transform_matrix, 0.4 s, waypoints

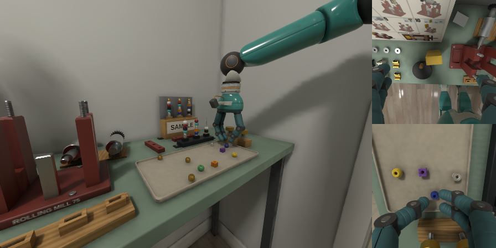R 430 -403 822, 0 0 -100, 100 1 0, 14, tips 0 -16 146, 12 15 147, -12 15 147. L 509 225 1079, 0 0 -100, 0 -100 0, 126, tips 0 75 145, 12 -74 147, -12 -74 147. Base. Head -34 10. Camera 170 -52 944, 81 -55 -18, -56 -83 0
right matrix: -0.010 1.000 -0.001 0.430 1.000 0.010 0.005 -0.403 0.005 -0.001 -1.000 0.822; gripper: 0.014; thumb: 0.000 -0.016 0.146; index: 0.012 0.015 0.147; middle: -0.012 0.015 0.147
left matrix: 1.000 0.000 0.000 0.509 0.000 -1.000 0.000 0.225 0.000 0.000 -1.000 1.079; gripper: 0.126; thumb: 0.000 0.075 0.145; index: 0.012 -0.074 0.147; middle: -0.012 -0.074 0.147
base: 0.000 0.000 0.000
head: -0.599 0.183

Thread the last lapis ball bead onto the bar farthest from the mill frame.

right matrix: -0.014 1.000 0.001 0.430 1.000 0.014 -0.002 -0.404 -0.002 0.001 -1.000 0.799
